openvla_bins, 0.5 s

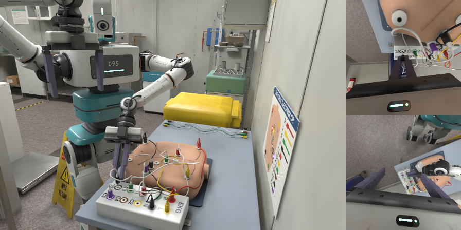R -287 -78 676, -3 94 34, 74 -21 65, 128. L -182 201 737, -5 90 -43, 100 4 -2, 14. Base. Camera 538, 3 -94 -34

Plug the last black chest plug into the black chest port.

128 128 128 128 128 128 255 128 140 132 130 127 127 0 128 128 128
